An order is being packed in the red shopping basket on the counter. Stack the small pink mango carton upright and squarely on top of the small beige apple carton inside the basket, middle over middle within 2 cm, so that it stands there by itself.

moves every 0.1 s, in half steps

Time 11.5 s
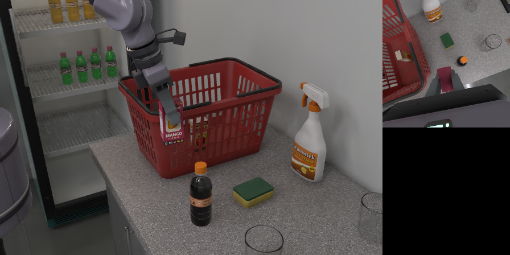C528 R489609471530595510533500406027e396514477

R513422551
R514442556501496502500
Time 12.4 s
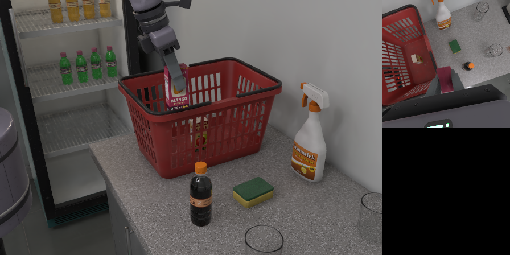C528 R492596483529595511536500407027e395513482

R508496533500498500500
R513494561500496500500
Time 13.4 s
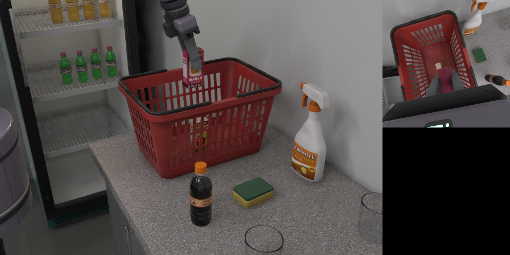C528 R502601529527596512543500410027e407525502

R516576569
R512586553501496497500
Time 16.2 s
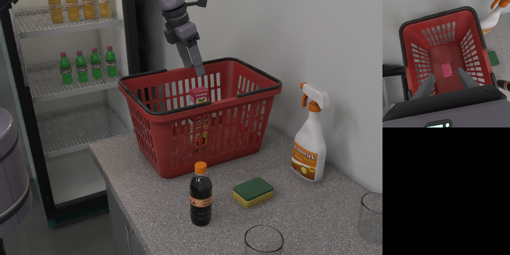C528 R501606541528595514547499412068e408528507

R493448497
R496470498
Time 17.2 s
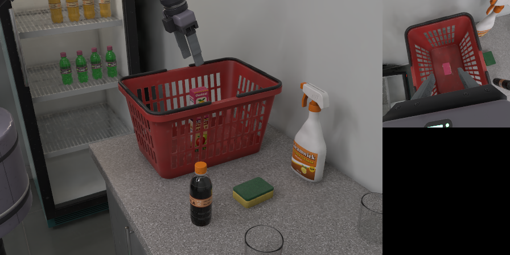C528 R501600541527595514547500412068e407526507

hold
hold
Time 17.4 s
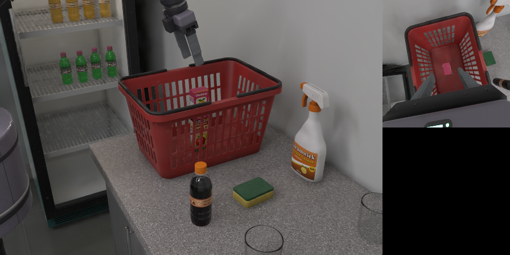C528 R501600541527595514547500412068e407526507

done
